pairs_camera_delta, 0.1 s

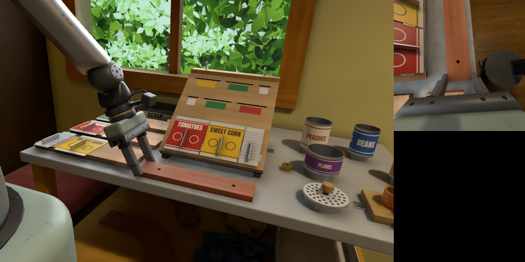R -128 82 649, 34 92 20, -30 31 -90, 55. Base. Camera 326, 6 -94 -34

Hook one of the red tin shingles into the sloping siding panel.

position x=+0 y=+1 z=+0 rotation rx=+0.3 ry=-0.2 rz=+0.6 grip=+20 | base forward=+0 left=+0 turn_left=+0.0
